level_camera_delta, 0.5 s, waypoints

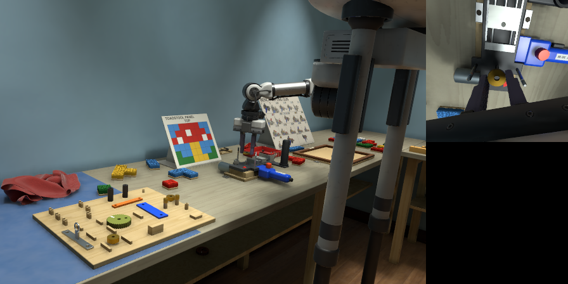R 151 296 1307, 0 100 -1, 92 0 -39, 28. Base. Camera 397, 1 20 98, 100 -7 0

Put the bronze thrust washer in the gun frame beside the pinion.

R499511500500500500472 B500500500
